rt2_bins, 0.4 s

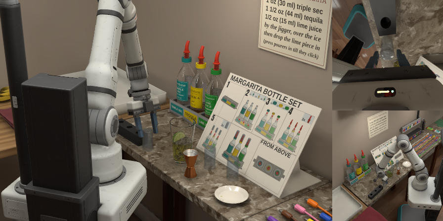R 414 -26 70, -19 -24 -95, 79 -61 0, 52. Base. Camera -1195 -640 865, 88 30 -38, 32 -95 0

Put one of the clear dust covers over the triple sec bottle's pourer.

0 128 128 127 128 128 128 142 128 128 128
